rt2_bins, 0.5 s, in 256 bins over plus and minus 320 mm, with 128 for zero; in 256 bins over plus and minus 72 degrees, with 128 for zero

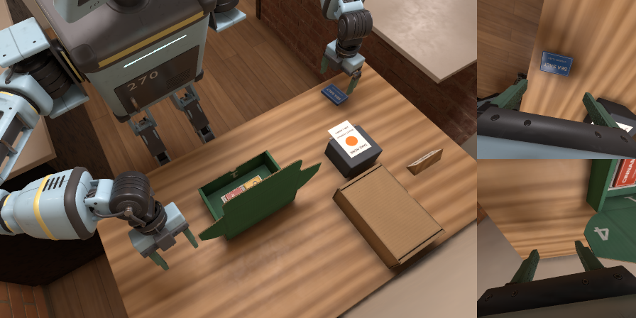R 546 -210 957, 42 2 -91, -3 100 0, 70. L 349 487 892, 0 -1 -100, 100 2 0, 108. Base. Camera 765 -144 1668, -42 23 -88, 57 82 -6

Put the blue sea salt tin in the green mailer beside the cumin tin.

0 128 128 128 128 128 128 93 125 138 115 128 128 128 0 128 128 128
